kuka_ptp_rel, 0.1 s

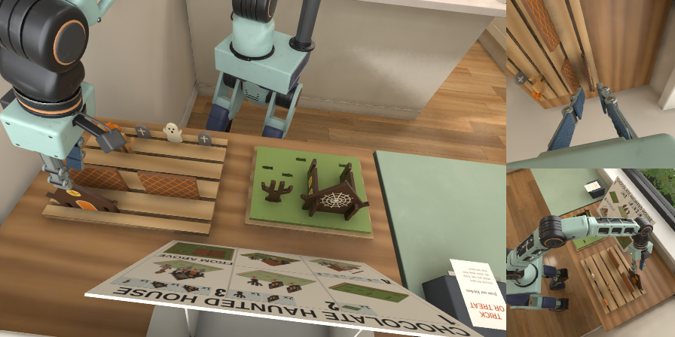R joints -5 42 1 65 -23 69 82, 675 -43 156, 13 -34 -93, 93 36 0, 30. Torso joints 328. Camera 772 340 545, -54 -21 -81, -45 89 7

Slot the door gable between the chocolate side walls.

PTP_REL {A1 0.37, A2 0.52, A3 -0.19, A4 0.88, A5 -0.05, A6 -1.48, A7 0.06}
